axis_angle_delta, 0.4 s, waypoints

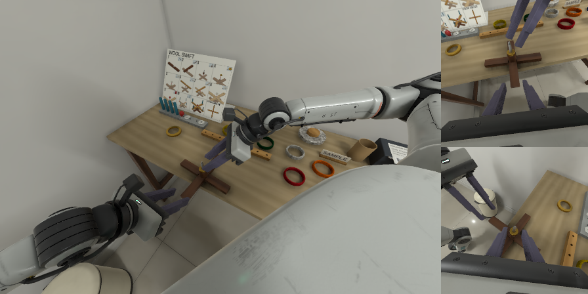R 418 -164 93, 37 52 -77, 81 -58 0, 40. L 377 -34 49, 29 -60 -74, -90 -43 0, 46. Base. Head -32 47. Camera 138 -42 490, 58 -36 -73, -52 -85 0

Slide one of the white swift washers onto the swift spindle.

right position: 3.8 -3.6 2.7; rotation: -0.01 -0.02 -1.00 7.1; gripper: 4.3
left position: 0.0 0.0 0.0; rotation: -0.68 -0.25 0.68 0.1
base: 0.0 0.0 0.0
head: 0.1 0.0
